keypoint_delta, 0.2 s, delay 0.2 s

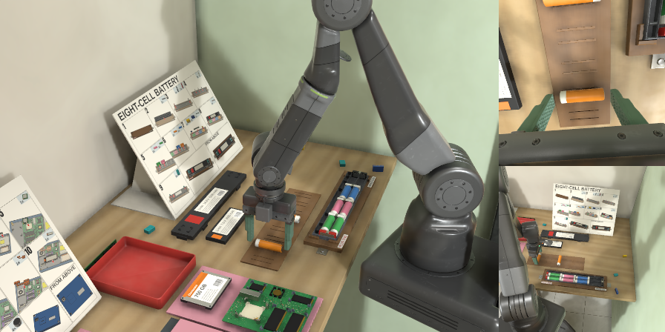R 40 810 1112, 0 100 0, 93 0 -38, 80. Base. Camera 842, 0 49 87, 100 1 0

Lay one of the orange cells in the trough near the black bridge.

R500500500522499491478500509
